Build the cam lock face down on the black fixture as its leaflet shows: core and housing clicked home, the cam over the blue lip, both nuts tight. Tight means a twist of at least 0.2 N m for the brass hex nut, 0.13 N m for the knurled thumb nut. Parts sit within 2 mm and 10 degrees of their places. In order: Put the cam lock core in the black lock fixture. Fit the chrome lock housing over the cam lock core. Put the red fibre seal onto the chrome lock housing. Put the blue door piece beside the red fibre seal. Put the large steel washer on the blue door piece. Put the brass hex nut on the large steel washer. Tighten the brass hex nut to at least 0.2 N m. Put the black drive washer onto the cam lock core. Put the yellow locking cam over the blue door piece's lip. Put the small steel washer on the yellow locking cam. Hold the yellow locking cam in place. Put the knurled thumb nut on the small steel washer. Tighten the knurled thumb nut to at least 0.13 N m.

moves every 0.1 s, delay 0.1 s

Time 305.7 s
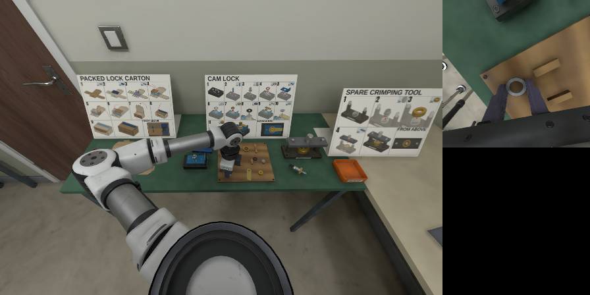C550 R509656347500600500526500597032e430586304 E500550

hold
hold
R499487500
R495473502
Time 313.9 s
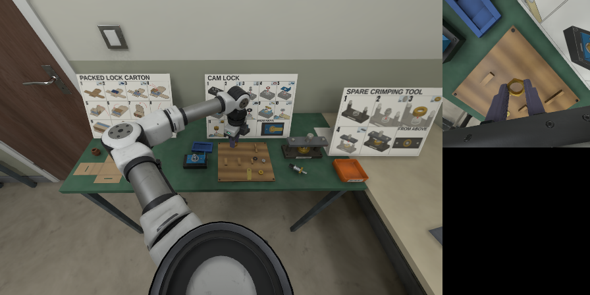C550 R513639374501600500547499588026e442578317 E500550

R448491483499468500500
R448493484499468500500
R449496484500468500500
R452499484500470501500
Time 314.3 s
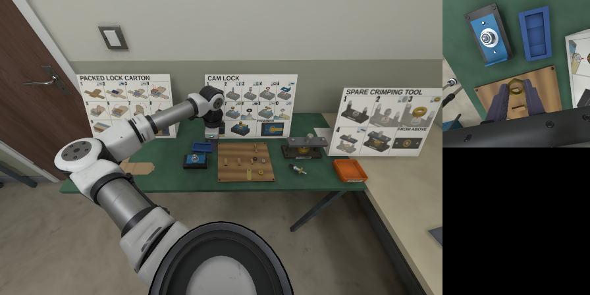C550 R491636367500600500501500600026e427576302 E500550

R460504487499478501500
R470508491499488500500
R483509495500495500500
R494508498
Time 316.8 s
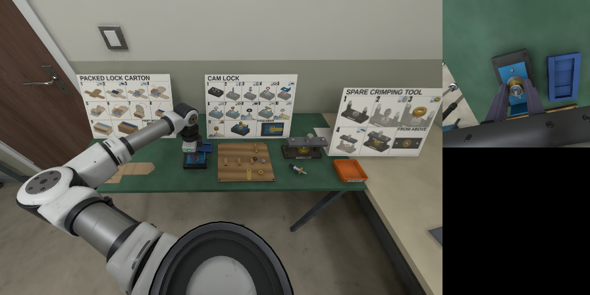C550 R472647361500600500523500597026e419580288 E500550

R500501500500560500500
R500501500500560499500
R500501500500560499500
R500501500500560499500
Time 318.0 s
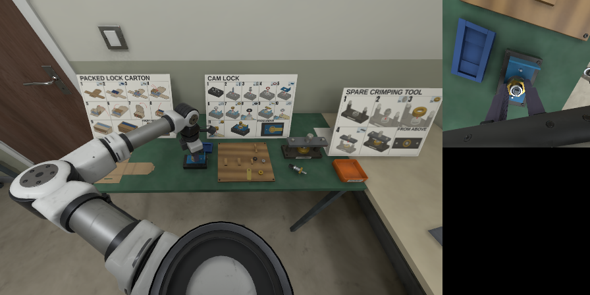C550 R473647361499600501539501408026e419576289 E500550

R500501500500560499500
R500501500500560499500
R500501500500560500500
R500501500500560500500
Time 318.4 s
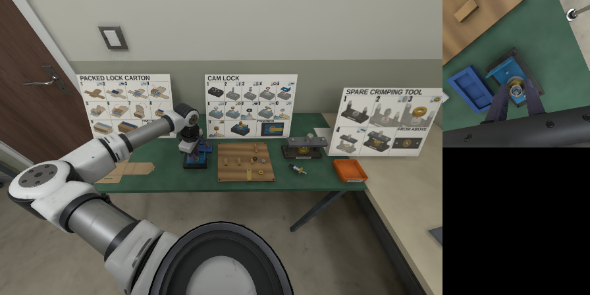C550 R473647361500600501454500411026e419576288 E500550

R500501500499560500500
R500501500499560500500e499502499
R500501500500560499500
R500501500500556499500
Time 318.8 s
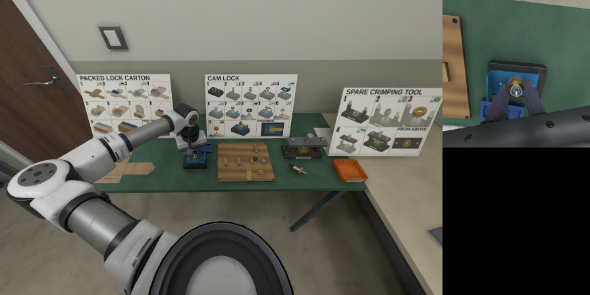C550 R472647361500600500402500478026e419575288 E500550

R500501500500536500500
hold
hold
hold
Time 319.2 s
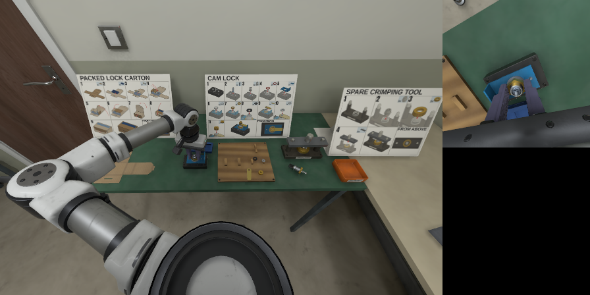C550 R472647361500600501402500521026e419575288 E500550

R500501500500500500510
hold
hold
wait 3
R500499500500486500500
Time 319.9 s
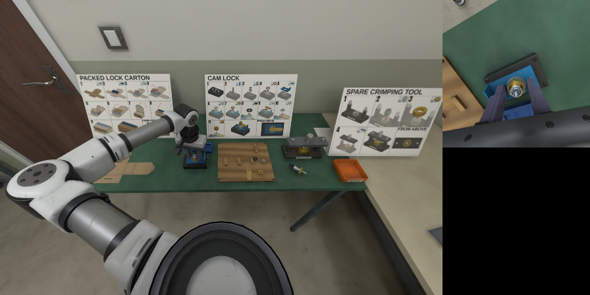C550 R472647361500600500402500521036e419575288 E500550

R500500500499463500500
R500500500499447500500
R500500500500441500500e500504500
R500500500500440501500
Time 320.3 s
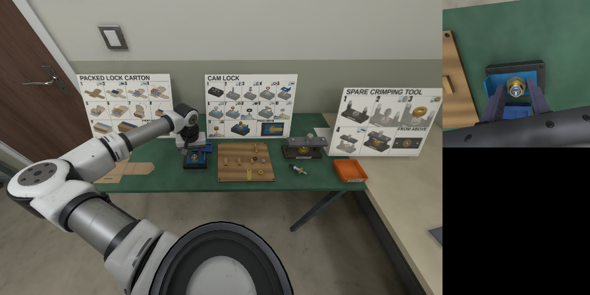C550 R472647361500600500403500476036e419575289 E500550

R500500500500440500500
R500500500500441500500
R500500500500441500500
R500500500500440501500
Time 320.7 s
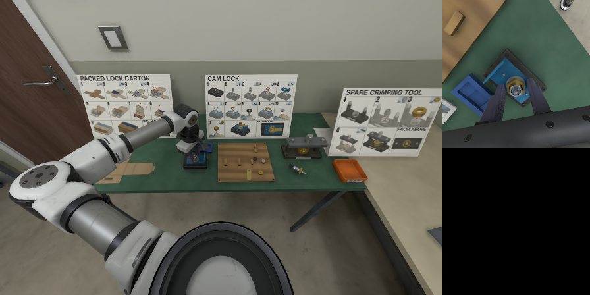C550 R472648360500600500465500406036e419576288 E500550

R500500500499440501500e500504501
R500500500500440500500
R500500500500440500500
R500499500500440500500
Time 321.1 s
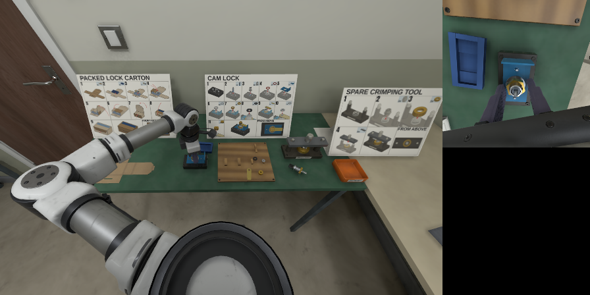C550 R472647361500600500540500408036e419577288 E500550

R500500500500440500500
R500500500500440501500e500503500
R500500500499441501500
R501500501500441500500
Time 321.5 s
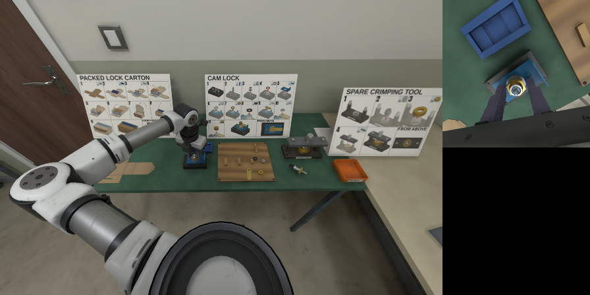C550 R472647361500600500596500472036e419577288 E500550

R500500501500440500500
R500500500500440500500
R500500500500440501500
R500500500500440501500e499507498
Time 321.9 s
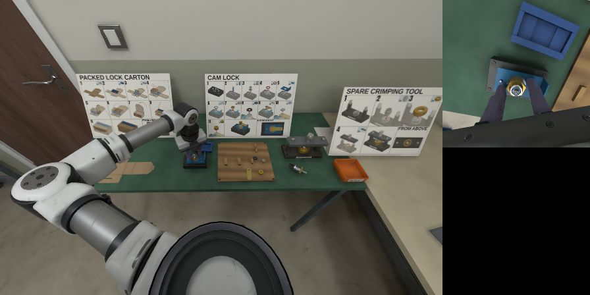C550 R472646361500600500577500564036e419577288 E500550

R500500500500440500500
R500500500499440500500
R500500500499441500500
R501500500500454500464
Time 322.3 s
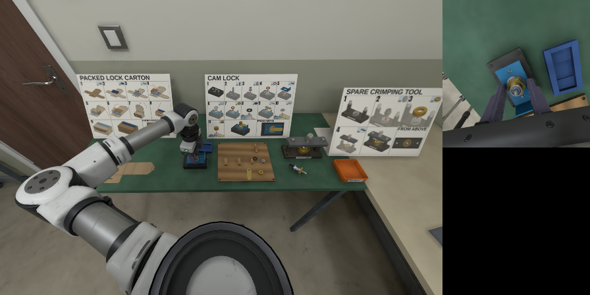C550 R472647361500600500511500599036e419580288 E500550

R500500500500476500500
hold
hold
hold
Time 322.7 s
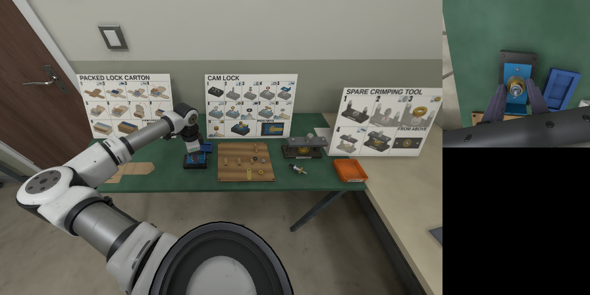C550 R472647361501600500468500595027e419580288 E500550

hold
R500500500500513500500
R500500500500536500500e500501500
R500500500500553500500
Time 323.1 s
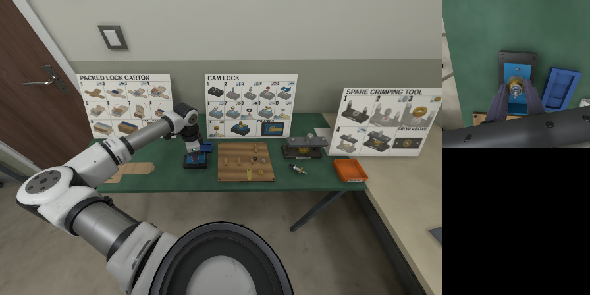C550 R472647361500600500475500597026e419580288 E500550

R500500500500559500500
R500501500501560500500
R500501500501560499500
R500500500500560499500
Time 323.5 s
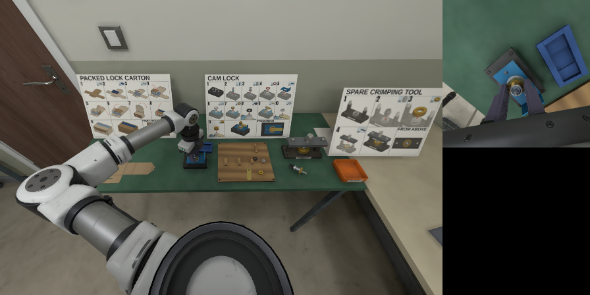C550 R472647361500600500562500578026e419579288 E500550

R500500500500560500500
R500500500500560499500
R500500500500560499500e499502498
R500500500500560499500
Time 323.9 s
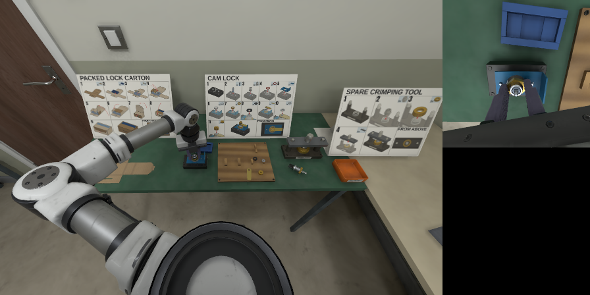C550 R472647361500600500600500502026e419578288 E500550

R500500500500560499500
R501500500500560499500
R501500500500560499500
R501500500500560499500
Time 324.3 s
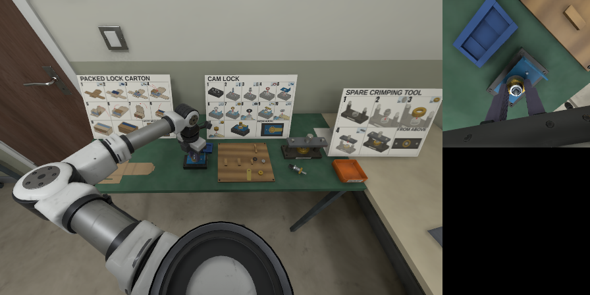C550 R472648361499600500566501425026e419577289 E500550

R500500500500560499500
R500500500499559499500e500502500
R501500500499559499500
R501500500499560499500
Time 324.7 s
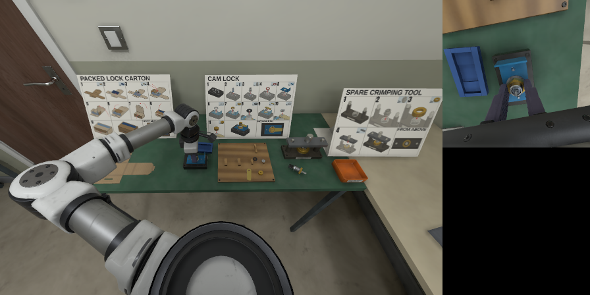C550 R472647361499600500486500401026e419576288 E500550

R501500500500560499500
R500500500500560499500
R500500500499560499500
R500500500499560500500
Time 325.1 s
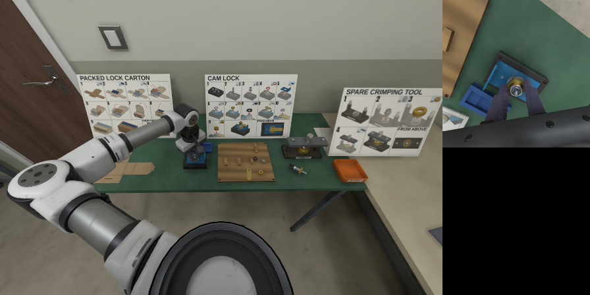C550 R472647361500600501421500439026e419575288 E500550

R501500500500560500500
R500500500500547500500e500502500
R500500500500524500500
hold
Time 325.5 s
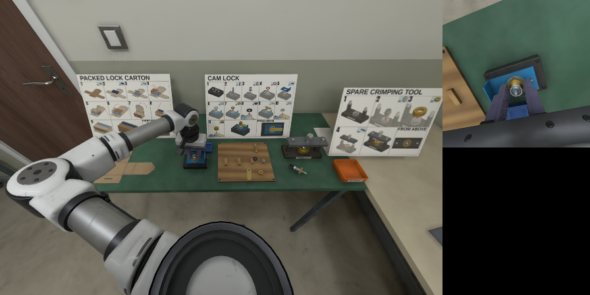C550 R472647361500600500402500519026e419575289 E500550

hold
R500500500500500500510
hold
hold
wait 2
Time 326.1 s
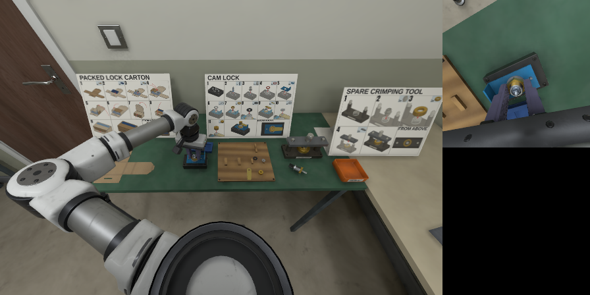C550 R472647361500600500402500521030e419575288 E500550

hold
R500500500500496500500
R500500500500475500500
R500500500500454500500
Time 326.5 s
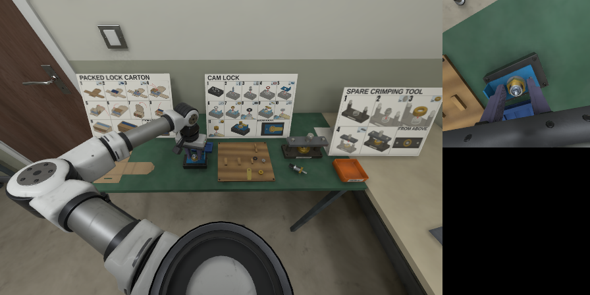C550 R472647361500600500402500519036e419575289 E500550

R500500500499443500500
R500500500499440500500e499504499
R500500500500440500500
R500501500500440501500
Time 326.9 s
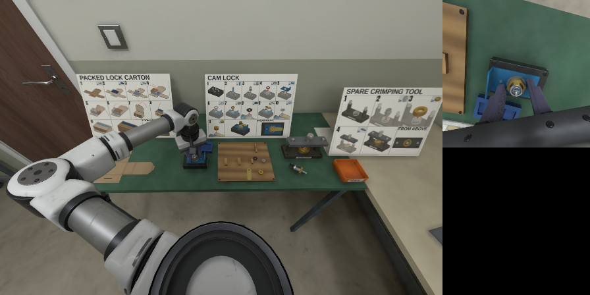C550 R472647361500600500422500437036e419576288 E500550

R500501500500440501500
R500500500500440501500
R500499500500440500500
R500500500500441500500e499504499
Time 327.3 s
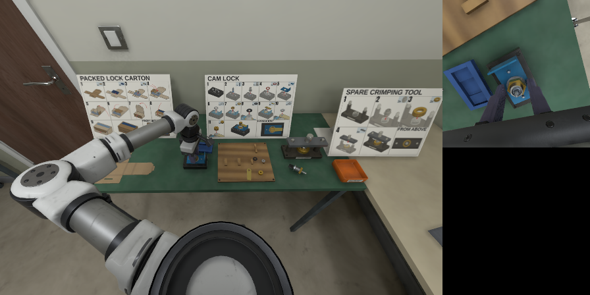C550 R472648361500600500498500400036e419576289 E500550

R500500500500441500500
R500500500500440500500
R500500500500440501500
R500500500500440501500e500503500
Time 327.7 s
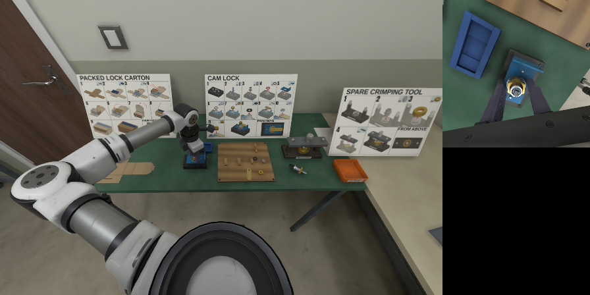C550 R473647361500600500575500434036e419577288 E500550

R500500500500440500500
R500500500500440500500
R500500500500440500500
R500500500500441501500
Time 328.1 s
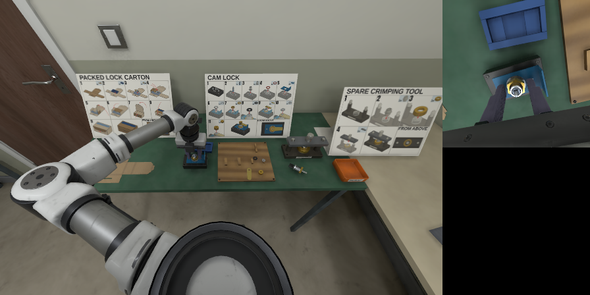C550 R472647361500600500600500505036e419577288 E500550

R500500500500441500500e500508499
R500500500500440500500
R500501500499440500500
R500501500499440501500
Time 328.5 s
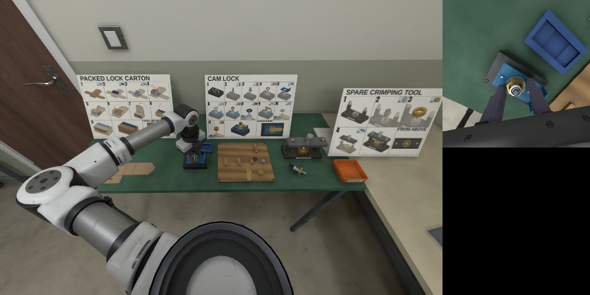C550 R472648361500600500561499579036e419581288 E500550

R501500500500440501500
R500500500500444500464
R500500500500464500500
hold
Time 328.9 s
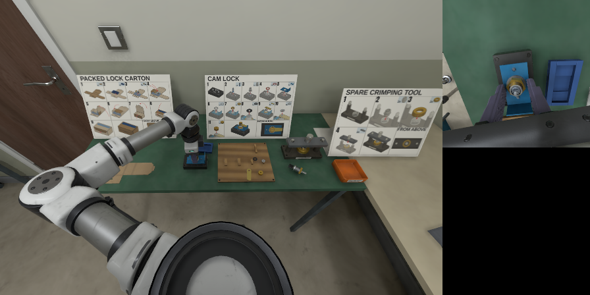C550 R473648361500600500480500598036e419581288 E500550

hold
hold
hold
R500500500500504500500
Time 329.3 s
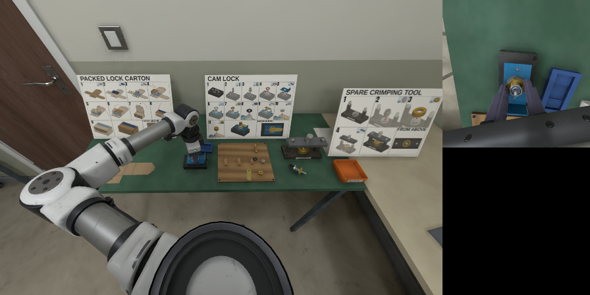C550 R473648361500600500469500595026e419582288 E500550

R500500500500524500500
R500500500500546500500e500501500
R500500500500557499500
R500500500500560499500
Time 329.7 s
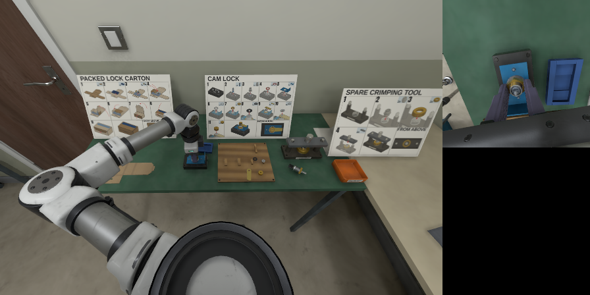C550 R473648361500600500513500599026e419581288 E500550

R500500500500560500500
R500500500500560499500
R500500500500560499500
R500500500500560499500
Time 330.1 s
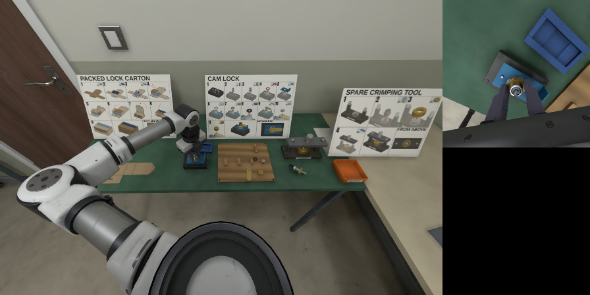C550 R473648361500600500578500563026e419580288 E500550

R500500501500560499500e500501500
R500500501500560499500
R500500501500560499500
R501500501500560499500
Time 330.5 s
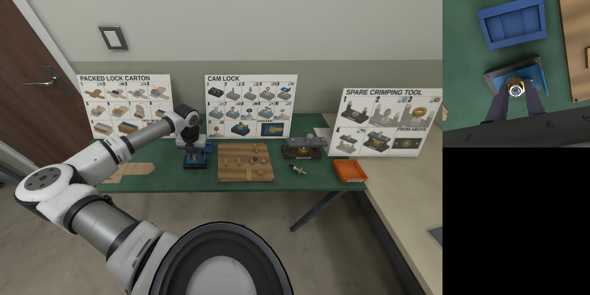C550 R472648361500600500598500481026e419579288 E500550

R501500501500559499500
R501500500500559499500
R501500500500560499500
R501500500500560499500e500501500
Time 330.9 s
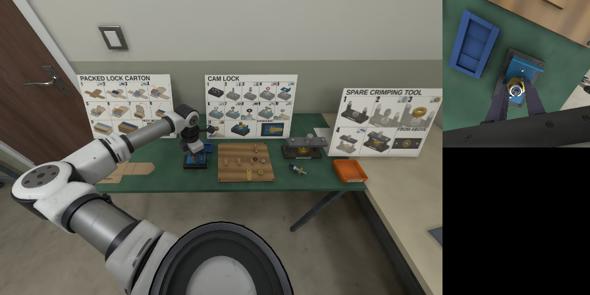C550 R472648361499600500549501413026e419577288 E500550

R501500500499560499500
R501500500499560499500
R501500500499560499500
R501500500499560499500
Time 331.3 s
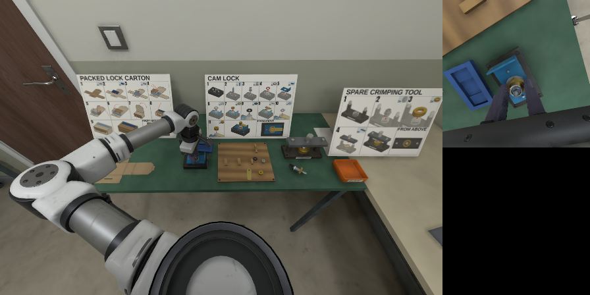C550 R472648361500600500464500407026e419576288 E500550

R501500499499560499500
R501500499500560499500e500503500
R501500499500560499500
R501500499499556500500
